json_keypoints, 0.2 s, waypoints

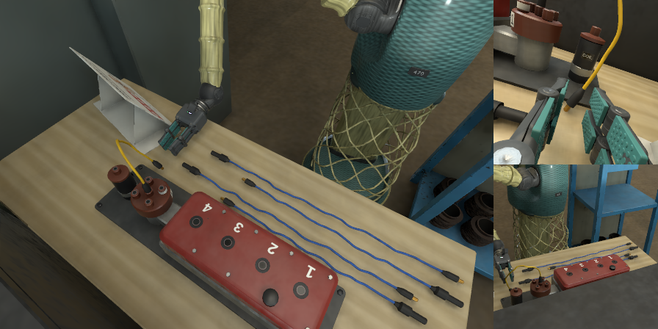R 695 -690 911, 95 -21 -23, -21 -98 3, 30. Camera 1123 -275 1566, -55 -20 -81, -35 94 1
{"arm": {"points": [580.6, -665.0, 938.7, 699.7, -665.9, 909.9, 689.4, -714.3, 911.4]}}

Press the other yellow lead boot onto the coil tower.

{"arm": {"points": [591.8, -655.3, 946.3, 709.5, -665.1, 913.8, 695.1, -712.4, 913.3]}}
